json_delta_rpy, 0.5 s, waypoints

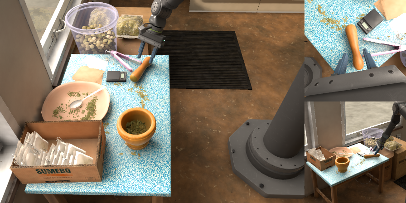R 618 341 65, -4 48 -88, 94 32 13, 48. Camera -98 977 859, 48 -45 -75, -69 -72 0

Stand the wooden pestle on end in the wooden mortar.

{"arm": {"position": {"x": 3.7, "y": 2.9, "z": -43.0}, "rotation": {"roll": 0.4, "pitch": -0.4, "yaw": -0.4}}}
